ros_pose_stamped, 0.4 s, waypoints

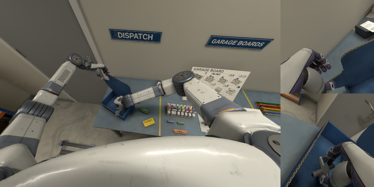R 463 108 58, 0 -1 -100, 66 76 -1, 30, tips 16 24 124, 24 69 125, 7 69 125, -11 43 56, -22 42 51. L 647 186 231, -20 -23 -95, -75 67 0, 30, tips 15 -24 124, 21 -69 126, 4 -69 125, -12 -69 122, -28 -72 109. Base. Head -8 57. Camera 119 -9 761, 54 -7 -84, -13 -99 0
right_pose: {position: {x: 0.4632, y: 0.1078, z: 0.0580}, orientation: {x: -0.350, y: -0.937, z: 0.003, w: 0.000}}
right_gripper: {position: 0.0298}
right_thumb: {thumb_x: 0.0156, thumb_y: 0.0242, thumb_z: 0.1242}
right_index: {index_x: 0.0235, index_y: 0.0689, index_z: 0.1254}
right_middle: {middle_x: 0.0067, middle_y: 0.0691, middle_z: 0.1251}
right_ring: {ring_x: -0.0105, ring_y: 0.0431, ring_z: 0.0561}
right_little: {little_x: -0.0220, little_y: 0.0417, little_z: 0.0512}
left_pose: {position: {x: 0.6470, y: 0.1860, z: 0.2315}, orientation: {x: 0.404, y: -0.902, z: 0.065, w: 0.140}}
left_gripper: {position: 0.0301}
left_thumb: {thumb_x: 0.0149, thumb_y: -0.0242, thumb_z: 0.1242}
left_index: {index_x: 0.0209, index_y: -0.0692, index_z: 0.1256}
left_middle: {middle_x: 0.0045, middle_y: -0.0694, middle_z: 0.1254}
left_ring: {ring_x: -0.0123, ring_y: -0.0694, ring_z: 0.1215}
left_little: {little_x: -0.0275, little_y: -0.0718, little_z: 0.1090}
base: {forward: 0.0000, left: 0.0000, turn_left: 0.000}
head: {pan: -0.131, tilt: 0.992}

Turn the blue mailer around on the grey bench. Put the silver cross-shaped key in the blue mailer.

right_pose: {position: {x: 0.4633, y: 0.1078, z: 0.0219}, orientation: {x: -0.353, y: -0.936, z: 0.002, w: -0.001}}
right_gripper: {position: 0.0154}
right_thumb: {thumb_x: 0.0169, thumb_y: 0.0372, thumb_z: 0.1212}
right_index: {index_x: 0.0231, index_y: 0.0618, index_z: 0.1232}
right_middle: {middle_x: 0.0059, middle_y: 0.0618, middle_z: 0.1228}
right_ring: {ring_x: -0.0103, ring_y: 0.0430, ring_z: 0.0558}
right_little: {little_x: -0.0210, little_y: 0.0400, little_z: 0.0528}
left_pose: {position: {x: 0.6472, y: 0.1859, z: 0.2316}, orientation: {x: 0.406, y: -0.901, z: 0.063, w: 0.142}}
left_gripper: {position: 0.0304}
left_thumb: {thumb_x: 0.0149, thumb_y: -0.0234, thumb_z: 0.1241}
left_index: {index_x: 0.0209, index_y: -0.0690, index_z: 0.1255}
left_middle: {middle_x: 0.0045, middle_y: -0.0688, middle_z: 0.1253}
left_ring: {ring_x: -0.0123, ring_y: -0.0696, ring_z: 0.1216}
left_little: {little_x: -0.0273, little_y: -0.0717, little_z: 0.1089}
base: {forward: 0.0000, left: 0.0001, turn_left: 0.000}
head: {pan: -0.129, tilt: 0.991}
